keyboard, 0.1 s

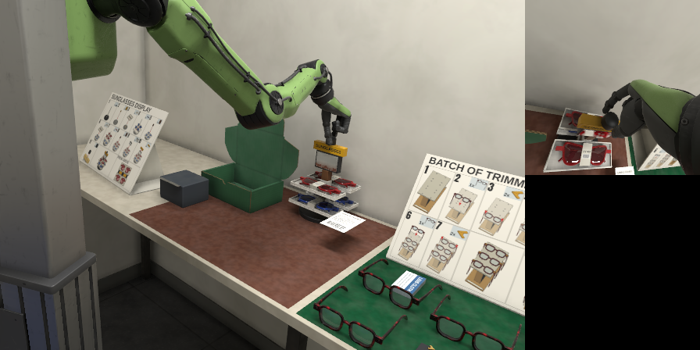R 230 326 1262, 0 100 1, 89 -1 45, 8, tips -2 30 124, 32 61 126, 6 45 69, -10 42 62. Base. Camera 578, 2 34 94, 100 -7 0

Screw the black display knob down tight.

> x8 thumb 3 2 -1 index -2 -3 -1
